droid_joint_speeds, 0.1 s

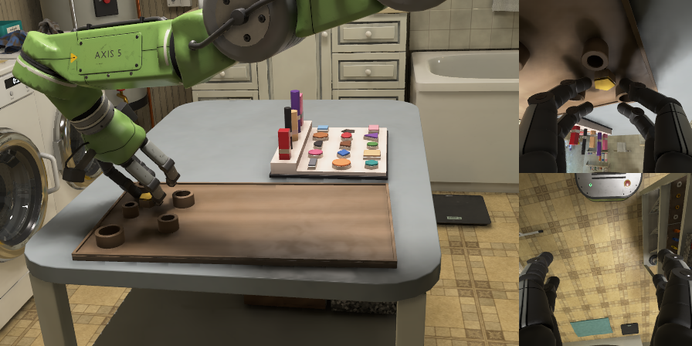R joints -29 -39 93 57 124 143 63, 388 -28 127, 0 0 -100, 0 100 0, 126, tips 18 -74 147, 18 74 147, -18 74 147, -18 -74 147. L joints 85 37 23 24 68 -113 -159, 259 712 35, 50 -19 -85, 35 93 0, 33, tips 19 24 147, 18 -25 146, -18 -24 146, -18 25 147. Torso joints 782. Base. Camera -523 235 401, 87 33 -37, 34 -94 -5

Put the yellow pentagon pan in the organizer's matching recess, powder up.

[0.00, 0.00, 0.00, 0.00, 0.00, 0.00, 0.00, 0.00, 0.000, 0.000, 0.000, 0.000, 0.000, 0.000, 0.000, 0.000, 0.000, 0.000, 0.000, 0.000, 0.00, 0.00, 0.00, 0.00, 0.00, 0.00, 0.00, 0.83, 0.000, -0.020, 0.000, 0.000, 0.060, 0.000, 0.000, 0.050, 0.000, 0.000, -0.020, 0.000, 0.000, 0.000, 0.000, 0.00]
